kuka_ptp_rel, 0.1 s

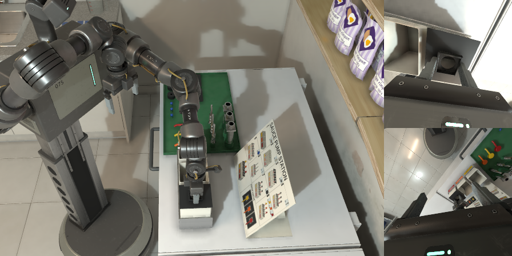R joints 136 -4 -88 112 -67 41 -144, 313 48 542, 0 0 -100, 0 100 0, 110. L joints 85 0 -112 57 -69 8 7, 604 73 178, 0 -1 -100, 62 -78 1, 53. Torso joints 940. Base. Camera 1050 -587 1434, -39 55 -74, 82 58 0

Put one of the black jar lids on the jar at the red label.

R: PTP_REL {A1 0.01, A2 -0.04, A3 -0.02, A4 -0.07, A5 -0.01, A6 0.01, A7 -0.04}
L: PTP_REL {A1 -0.02, A2 0.03, A3 -0.09, A4 0.25, A5 0.08, A6 -0.50, A7 0.21}
L: GRIP(63.6)
